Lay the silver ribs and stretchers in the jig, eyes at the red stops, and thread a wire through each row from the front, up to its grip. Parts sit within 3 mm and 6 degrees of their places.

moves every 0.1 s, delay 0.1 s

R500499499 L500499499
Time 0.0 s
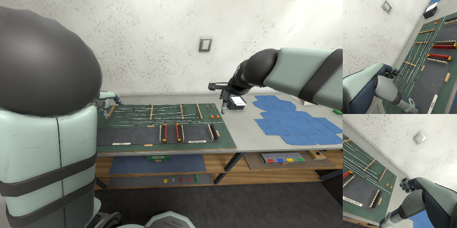C544 R554575344500600500528500596081t513490603i518589604m503590605r489590602e568514253 L438584344500600500472500404080t513510603i518411604m503411605r489410602e470512276 E516543

B503501504
B512505513
B524509526
B534513538
R498503505 B541517547
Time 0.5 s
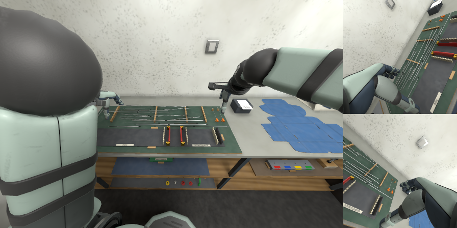C543 R554575345499600500528500596081t513490603i518589604m503590605r489590602e568515253 L438584345500600501472501404080t513510603i518411604m503411605r489410602e470512277 E516543

B546519551
B547520553
B545519551
B539517545
B531513536
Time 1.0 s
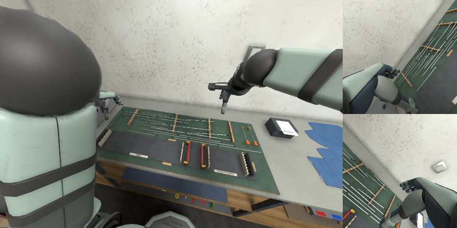C544 R554575344500600499528501596081t513490603i518589604m503590605r489590602e569514249 L438584344500600500472500404080t513510603i518411604m503411605r489410602e471512273 E516543

B522509525
B510504512
hold
hold
hold
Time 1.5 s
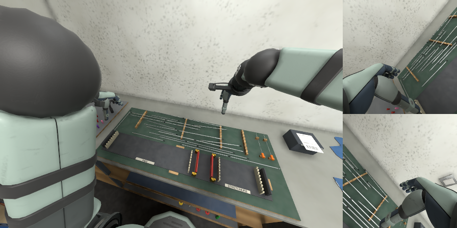C544 R554575343500600499528501596081t513490603i518589604m503590605r489590602e568514251 L438584343501600500472500404080t513510603i518411604m503411605r489410602e470512274 E516543

hold
hold
hold
hold
hold
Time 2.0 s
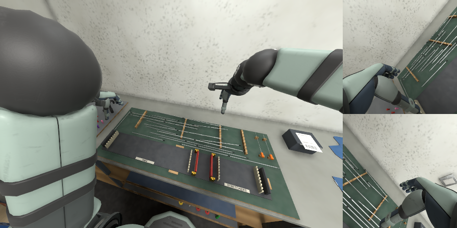C544 R554575344500600499528501596081t513490603i518589604m503590605r489590602e568514253 L438584344500600500472500404080t513510603i518411604m503411605r489410602e470512276 E516543

E499503
E493517
E486533
E483538
R500500499
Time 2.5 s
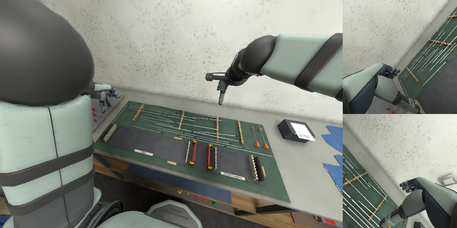C548 R550573347500600499525501597081t513490603i518589604m503590605r489590602e567513256 L434583343500600500475500403080t513510603i518411604m503411605r489410602e468510276 E514548

hold
hold
hold
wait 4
Li499500500m500508500r500503501
Li497500500m500529494r500520500
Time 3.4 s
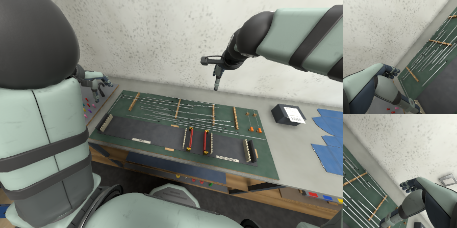C552 R546572349500600500522501598081t513490603i518589604m503590605r489590602e566511260 L430581342500600500478500402080t513510603i518411604m503411605r489410602e466509276 E512552

Li496500500m501547476r501549484
Li496500500m502543464r502552463
Lm502525466r502535457
hold
hold
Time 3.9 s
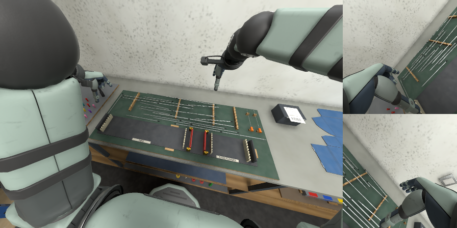C552 R546572349500600500522501598081t513490603i518589604m503590605r489590602e566511260 L430581342500600500478500402061t513510603i513412604m505462573r491465571e466509276 E512552

Lm500501495r500501495
Lr500500496
Ri499500500m500492500r500497501
Ri497500500m500471494r500480499 Lm500500499r500499498
Ri496500500m501453476r501451484
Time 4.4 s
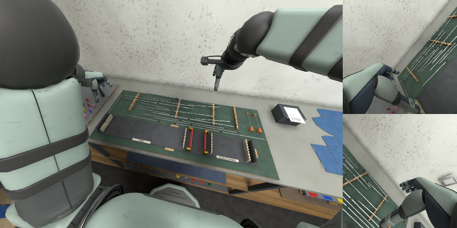C552 R546572349500600500522501598081t513490603i517589604m503585605r489588603e566511260 L430581342500600500478500402060t513511603i513412604m505464562r491467556e466509276 E512552

Ri496500500m502457464r502449462
Rm502475466r502465457
hold
hold
Rm500499495r500500495
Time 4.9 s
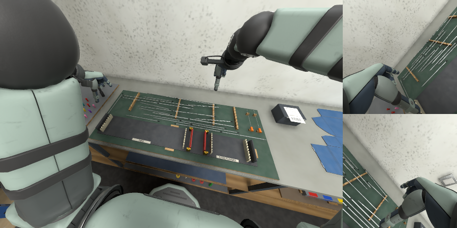C552 R546572349500600500522501598060t513489603i513588604m505537566r491533560e566511260 L430581342500600500478500402060t513511603i513412604m505464562r491466555e466509276 E512552

R502500498t500502501i500497501r500501496 L500500500t500498501i500503501
R505501497t500505501i500494501 L498501501t500494501i500506501
R509503495t500508500i500491497m500500499 L497502501t500492500i500509497
R515505491t500510496i500490492 L497502501t500490496i500510492
R522508488t500510493i500492489 L496503503t500490493i500508489
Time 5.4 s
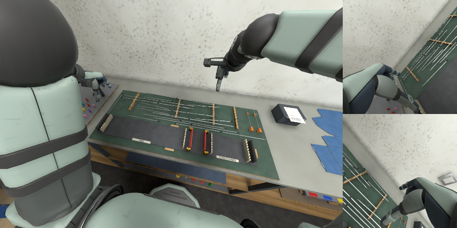C552 R549573348500600500522501598051t513494604i513578606m505536562r491534555e568511259 L429582342500600500478500402050t513506604i513422606m505464562r491466555e466509277 E512552

R529511486t500507494i500493487 L493505505t500493494i500507487
R533512485i500492492 L490507507i500508492
R534513484i501491496 L489508508i501509496
R535514483t498495491i501490499 L488508508t498506491i501510499
R535513483t499499488i501489500 L486509509t499501488i501511500
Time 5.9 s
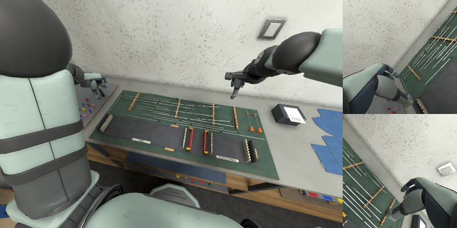C552 R566580340500600500522500598032t513507602i513565591m505536562r491534555e580512252 L424586346500600500478500402031t513493602i513435591m505464562r491466555e460510281 E512552

R535513483t500505491i501489500 L484511511t499495491i501511500
R534514483t500508494i500495500 L484511512t500492494i500505500
R534513484500500501500t501510496i501495500 L484512512t501490496i501505500
R535513484t501510498i501496500 L484512512t501490498i500504500
R535514483t501510499e525515484 L484511511t501490499
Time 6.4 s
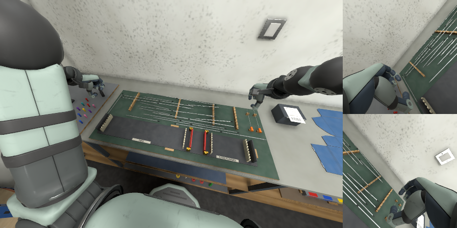C552 R586588332499600500522501598018t513514591i515554592m505536562r491534555e595516243 L416592353501600500478500402018t513486591i515446592m505464562r491466555e451514288 E512552

R535513484t501510500i500498500e524516484 L484511511t501490500i500502500
R535513484 L485511511
R535513484t500502499i500495498m500500499r500500499 L487510510t500498499i501506498m500500499r500500499
R534513484t500498500i499500500m500501500r500500501 L488508508t500502500i500501500m500499500r501500500
R534513484t501500500i500501500r500500501 L488508508t501500500r500500501
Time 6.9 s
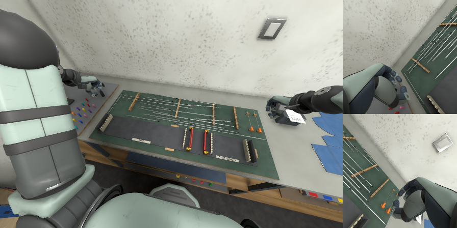C552 R605595323499600500522501598006t514525590i515549591m505536562r491534555e607525233 L408598360501600500479500402005t514475590i515451591m505464562r491466555e442519295 E512552

R532512485t500503501m500500501r500500501 L489507507t501497501m500500501r500500501
R527510488t500504500 L492505505
R521508490501500500500t500504498i501495498m500500499r500500499 L495504503t500496498i501504498m500500499r500500499
R514506492t500499500i500500501m500500499 L497502502t499500500i500499500m500500499
R509503495t500501500i500499500m500500499 L497501501t500499500m500500501
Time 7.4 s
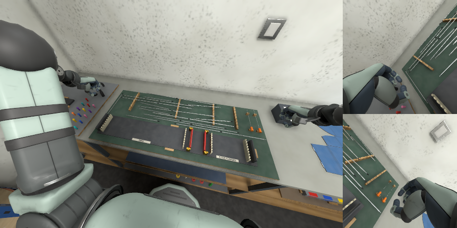C552 R620601317499600500522500598004t515527590i515551591m505537562r491534556e614532225 L403602363501600500479500402003t515473591i515450591m505464562r492466556e437523298 E512552

Ri499502501m500500501 Lm500500501
Rr500500501 Lt500499500r500500501
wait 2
L500500499
hold
R500499498
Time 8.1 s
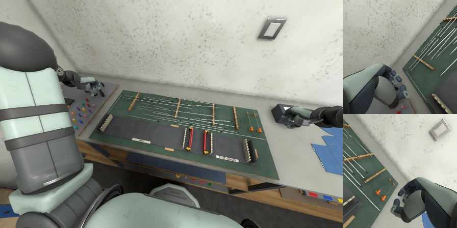C552 R622602316499600500522500598003t515528590i515551592m505537562r491534556e615534224 L403602364500600501479501402003t515472590i515449592m505463562r492466556e436524298 E512552

R500498498 L499499498
hold
R499499498
hold
Li500501500
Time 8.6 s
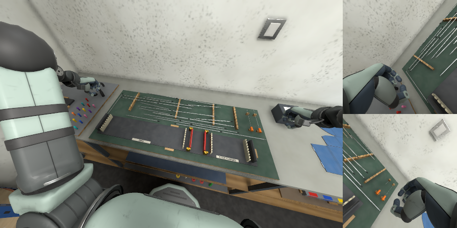C552 R622602315499600500522500598003t515528590i515551592m505537562r491534556e615533224 L402602364500600501479501402003t515472590i515449592m505463562r492466556e436523298 E512552

L503501499
L508502500499500500500
L516504501
L526506501500499499500
L536509502500499498500
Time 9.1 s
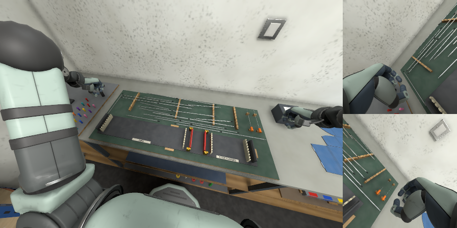C552 R622602315499600500522500598003t515528590i515551592m505537562r491534556e615534224 L408604364501600500479500402003t515472590i515450592m505464562r492466556e439523298 E512552

L543511503499499498500e533503505
L547512504499498498500
L548513504500498498500
L548513503500498498500
L547512503499498497500
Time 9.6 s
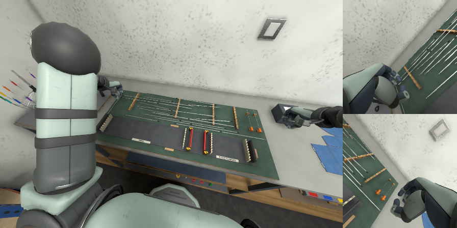C552 R622602315499600500522500598003t515528590i515551592m505537562r491534556e614533223 L430609366504600499482500402003t515472590i515450592m505463562r492466556e456524299 E512552

R499499499 L547512504
L547513504500499498500
L547513504500498497500e524506496
L547513504499498497500e513500495
L547513504499498498500e505498496
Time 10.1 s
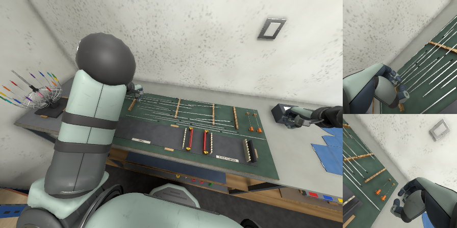C552 R622602315499600500522500598003t515528590i515551592m505537562r491534556e614533224 L457617368509600498485499401003t515472590i515450592m505463562r492466556e472527297 E512552

L547513503500498498500e502499498
L547513503500499498500e500502502
L547513504500499498500e499505506
L548514504500499498500e499509509
L547514504500499498500e503513510
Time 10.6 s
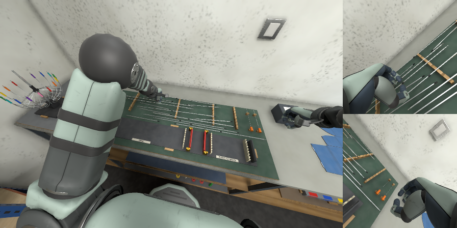C552 R622602315499600500522500598003t515528590i515551592m505537562r491534556e614534224 L484624371513599497488498401003t515472590i515450592m505463562r492466556e473527297 E512552

L542517503499499498500e506518511
L535521502500499498500e510521511
L522525501500499498500
L509527500e501522514
L501523499e496518513
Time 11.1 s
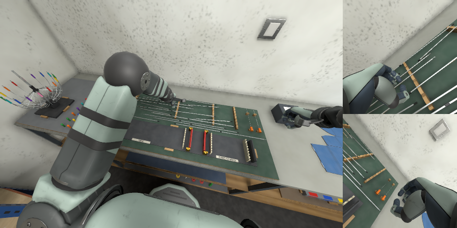C552 R622602315499600500522500598003t515528590i515551592m505537562r491534556e614533224 L506636373517599496490498401003t515472590i515450592m505463562r492466556e476536302 E512552

L498515499e498512508
L499507499e500507504
L499502499
hold
hold
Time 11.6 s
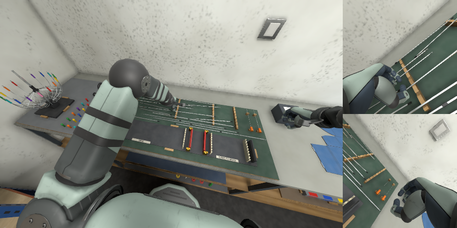C552 R622602315499600500522500598003t515528590i515551592m505537562r491534556e614534223 L506642373517598496490498400003t515472590i515450592m505463562r492466556e476541306 E512552

hold
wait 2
L498498499
hold
hold
L499502500
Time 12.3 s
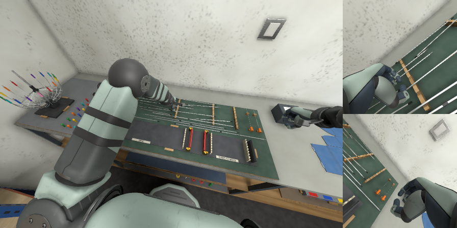C552 R622602315499600500522500598003t515528590i515551592m505537562r491534556e614534224 L506642373517598496490498401003t515472590i515450592m505463562r492466556e475541306 E512552

L499506500
L499511500501500499500
L500513501
L500513500
L499511500
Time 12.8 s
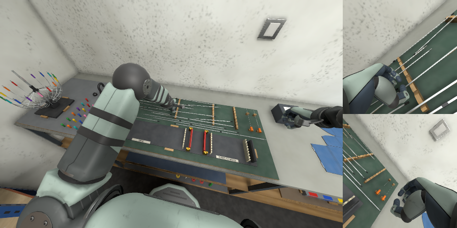C552 R622602315499600500522500598003t515528590i515551592m505537562r491534556e614533223 L506647373518598497490499400003t515472590i515450592m505463562r492466556e476545308 E512552

L499508499
L499505499
hold
hold
Lt500499500i500502500
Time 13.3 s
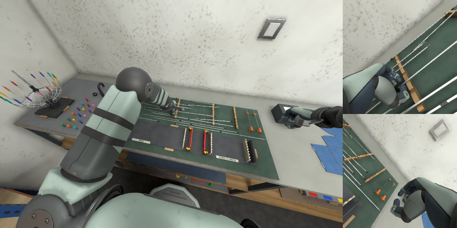C552 R622602315499600500522500598003t515528590i515551592m505537562r491534556e614534223 L506651373518598497490499400003t515472590i515450592m505463562r492466556e476548309 E512552

Lt500495500i500505500
hold
Li501505500
Lt500497500i501505500
Lt500497500
Lt500496500i500501500
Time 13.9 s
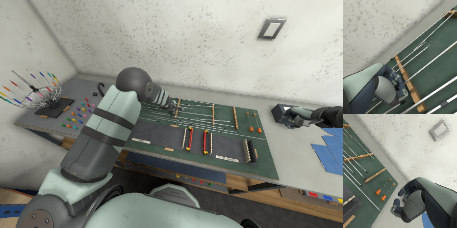C552 R622602315499600500522500598003t515528590i515551592m505537562r491534556e614534223 L506650373518598497490499400000t515467591i516456592m505464562r492466556e476548309 E512552

L499500499t500499498i500502498m500500499r500500499
Lm500500498r500500498
Lm500500497r500500497
Lt501498499i501503498
Lm500500498r500500498
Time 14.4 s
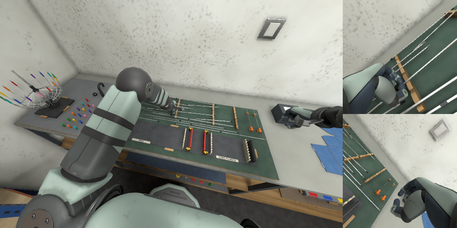C552 R622602315499600500522500598003t515528590i515551592m505537562r491534556e614533223 L506651373518598497490499400000t514468590i516456592m505463560r492466554e476548309 E512552

L499496499
L499491499
L499485500
L499480500500499501500
L499473499
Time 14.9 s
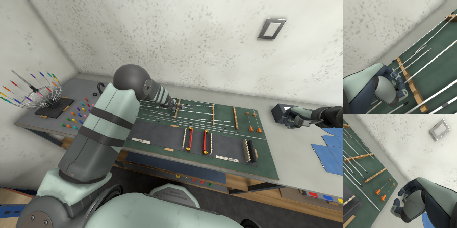C552 R622602315499600500522500598003t515528590i515551592m505537562r491534556e614533223 L506646373517598497491499400000t515468590i517456592m505463559r492466552e476545308 E512552

L499468499500500502500
L498465499501502502500
L497467497501504502500
L494476494500509501500
L491488492499515500500
